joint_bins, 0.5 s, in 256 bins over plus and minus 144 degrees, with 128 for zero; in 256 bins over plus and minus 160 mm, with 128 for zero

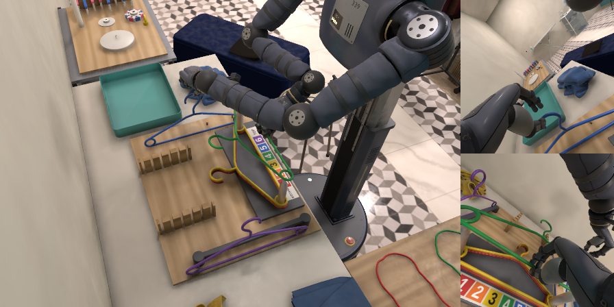R joints 33 19 -100 119 -22 -104 96, 326 2 191, 25 -1 -97, 97 -2 25, 3, tips 16 38 125, 24 56 126, 6 57 125, -10 43 56, -22 41 51. L joints 54 -2 -74 64 82 -39 -49, 501 -231 250, 11 -31 -94, 5 95 -31, 19, tips 15 -30 124, 23 -64 126, 7 -64 125, -10 -40 66, -22 -39 59. Torso joints 921. Base. Camera 752 750 1111, -23 -59 -77, -93 37 0

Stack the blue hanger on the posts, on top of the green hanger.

127 128 130 124 134 132 128 1 128 128 128 128 128 128 128 128 128 128 128 128 128 128 128 129 126 124 123 134 131 124 23 128 124 129 128 133 129 128 133 128 128 128 128 128 128 128 128 128 128 128
